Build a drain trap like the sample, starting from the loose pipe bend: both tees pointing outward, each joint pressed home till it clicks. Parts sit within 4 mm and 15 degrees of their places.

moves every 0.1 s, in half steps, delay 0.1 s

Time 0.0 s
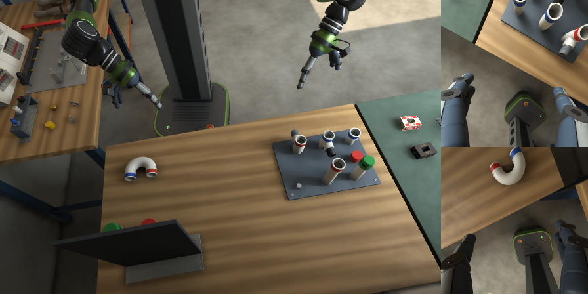C559 R425662387507599488403510522126t500425646i512574647m488574647e381606481 L570662410508599488416500446126t500575645i512426647m488426647e512603480

R497498501 L497498501
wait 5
L498496506
L496496505
L496496505
hold
hold
B501500501
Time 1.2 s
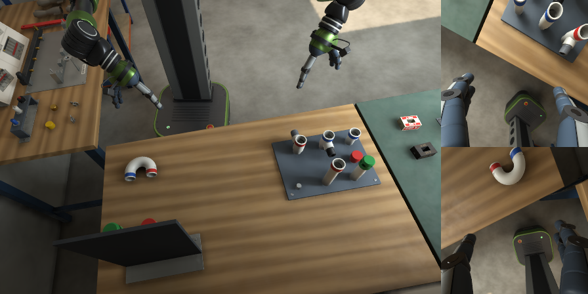C559 R425662387508599488403510522126t500425646i512574647m488574647e381606481 L570662410508599488416500446126t500575645i512426647m488426647e512603480

B506502507
B515505517
B525508529
B535510539
B542513547
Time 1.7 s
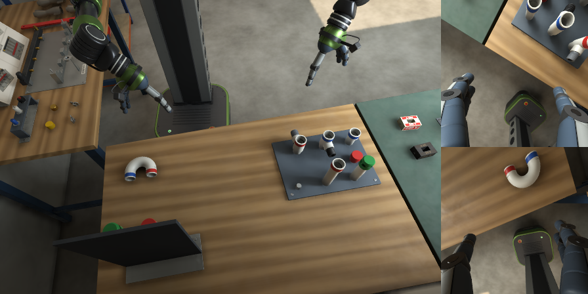C559 R436661380509599488402510516126t500425646i512574647m488574647e385605472 L579661413509599488420500440126t500575645i512426647m488426647e516603478

B547516553
B550517557
B551517559
B550517558
B547516555
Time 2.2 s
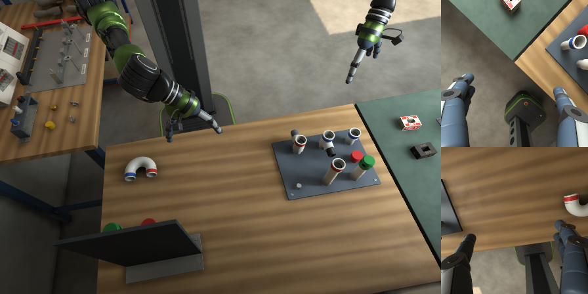C559 R476662356511599490401510495126t500425646i512574647m488574647e405605438 L608662418511599491434500425126t500575645i512426647m488426647e532603470

B542514549
R496498505 B535512541
B527509532
B518505521
B509502510
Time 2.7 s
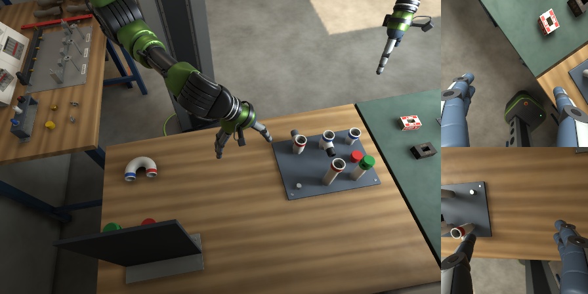C559 R509662346512599492403510479126t500425646i512574647m488574647e427606414 L630662428512599492447500415126t500575645i512426647m488426647e547603468

hold
hold
hold
hold
hold
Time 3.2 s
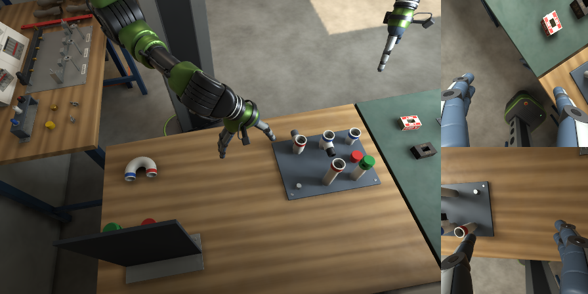C559 R510661346512599492403510478126t500425646i512574647m488574647e429606412 L630661430512599492448500415126t500575645i512426647m488426647e548603467

R480504498t500501500i500499500m500499500 L494502487497506497500t500493500i500507500m500507500
R454504500502500501500t500508503i500494502m500494502 L480502477491512495500t500488500i500512500m500512500
R416508500503502503500t500503500i500498500m500498500 L463502459484522491500t500488500i500512500m500512500
R391512501505502504500t500508503i500494502m500494502 L453504443477528486500t500489500i500511500m500511500
R372516499504502506500t500498498i500501499m500501499 L449506431474534483500t500489500i500511500m500511500
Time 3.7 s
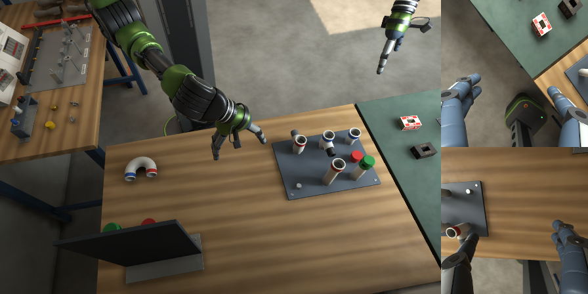C559 R502663346511599493403509479123t500430647i512570648m488570648e426607414 L627662424515598486441497419109t500563646i512438647m488438647e546604467

R368518498506502506500t500506501i500495501m500495501 L448510425472536483500t500489500i500511500m500511500
R367518497506502506500t500496498i500503499m500503499 L450510421472536483500t500489500i500511500m500511500
R367520497506502506500i500502499m500502499 L449512423474536483500t500489500i500511500m500511500
R366520499506502506500 L447510422472538483500t500489500i500511500m500511500
R366518499506502508500 L447510424472538483500t500489500i500511500m500511500
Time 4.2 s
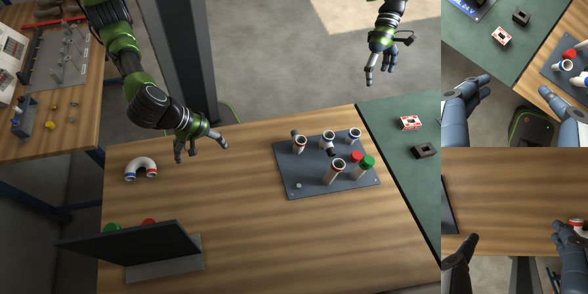C559 R474667345508600497402507480124t500429646i512570647m488570647e417609421 L617665407520591463421492439077t500548646i512454647m488454647e539606467

R366518499506502508500 L447510424472538483500t500489500i500512500m500512500
R366518499506502508500 L448510425472536483500t500497500i500503500m500503500
R366520499506502506500 L449510423472536483500t500489498i500508499m500508499
R367518497506502506500 L449510423472538483500t500498499i500502499m500502499
R367518497506502506500 L451510423472538483500t500490498i500508499m500508499
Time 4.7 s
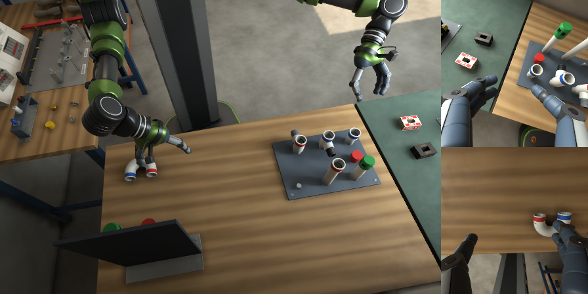C559 R446671344503600502402504482126t500428646i512571647m488571647e413609425 L606667390517578440407493464052t500534645i512465647m488465647e536606465

R373518497504502508500 L452512428474536483500t500501500i500501500m500501500
R391516499504502508500 L459508439477530486500t500501501
R416510500 L468506454483522488500
R449506501 L481502473
L491500489495506496500
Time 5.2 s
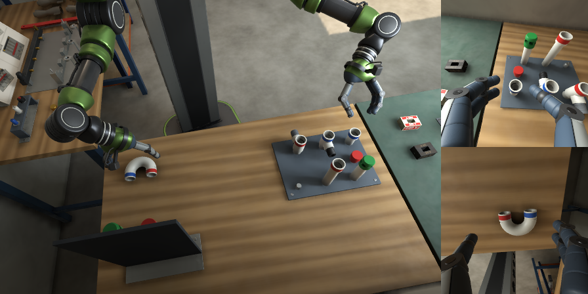C559 R423674344500600505401501483126t500428646i512571647m488571647e411609424 L598669376510565425401500486049t500534646i512468646m488468646e538605461

hold
R497498501
hold
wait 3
R497498503 L499500504
hold
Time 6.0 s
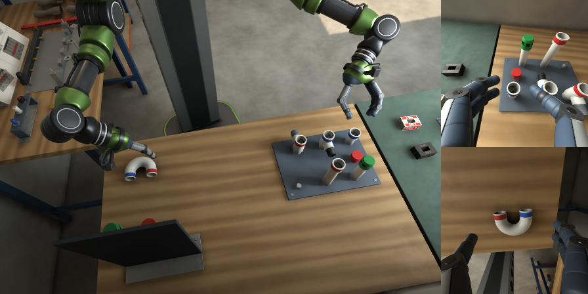C559 R421674344499600505401500483126t500428646i512571647m488571647e411609424 L597669375509564424401500488049t500534646i512468646m488468646e538605461

hold
L499498502
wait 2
R499504502 L499502502
R499518502e499518496 L499516502e503516497
R499536502e499534496 L499534502e503534497
R499552502e499548496 L497550501e503548497
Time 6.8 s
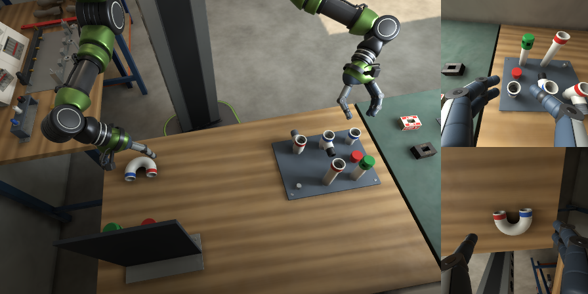C559 R421675344499600505401500483126t500428646i512571647m488571647e411610424 L597670376509564424401500488049t500534646i512468646m488468646e538606461

R498558499e499552496 L498558499e505550497
R498556499e499552496 L498556499e505550497
R497544501e499552497 L499544502e500552500
R499526502e501540498 L499526504e497540501
hold
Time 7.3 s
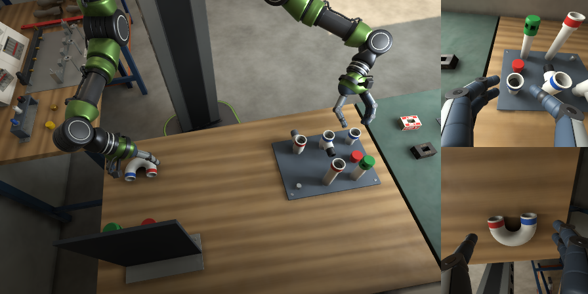C559 R421687344499600505401500483126t500428646i512571647m488571647e411620424 L597681375509564424401500488049t500534646i512468646m488468646e539616460

hold
hold
hold
hold
R501510503500498500500 L499508489
R505522504t500504500i500496500m500496500 L498516479
